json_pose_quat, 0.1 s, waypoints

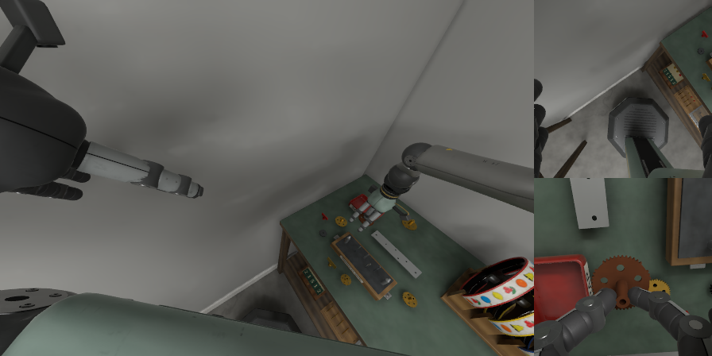R 561 -341 121, 0 1 -100, -63 78 1, 8, tips 0 -14 145, 23 84 142, 0 11 147, -23 82 143. L 244 194 594, 42 0 -91, 1 -100 0, 126, tips 0 76 145, 23 -74 147, 0 -74 147, -23 -74 147. Base. Camera 132 11 753, 66 10 -74, 15 -99 0
{"right": {"position": [0.561, -0.341, 0.121], "rotation": [0.001, 0.334, -0.942, -0.004], "gripper": 0.008, "thumb": [0.000, -0.014, 0.145], "index": [0.023, 0.084, 0.142], "middle": [0.000, 0.011, 0.147], "ring": [-0.023, 0.082, 0.143]}, "left": {"position": [0.244, 0.194, 0.594], "rotation": [0.002, -0.976, -0.002, -0.216], "gripper": 0.126, "thumb": [0.000, 0.076, 0.145], "index": [0.023, -0.074, 0.147], "middle": [0.000, -0.074, 0.147], "ring": [-0.023, -0.074, 0.147]}, "base": [0.000, 0.000, 0.000]}

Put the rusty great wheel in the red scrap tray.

{"right": {"position": [0.623, -0.366, 0.102], "rotation": [0.001, 0.334, -0.943, -0.002], "gripper": 0.000, "thumb": [0.000, -0.009, 0.143], "index": [0.023, 0.083, 0.142], "middle": [0.000, 0.003, 0.143]}, "left": {"position": [0.244, 0.194, 0.593], "rotation": [-0.001, -0.978, -0.001, -0.210]}}
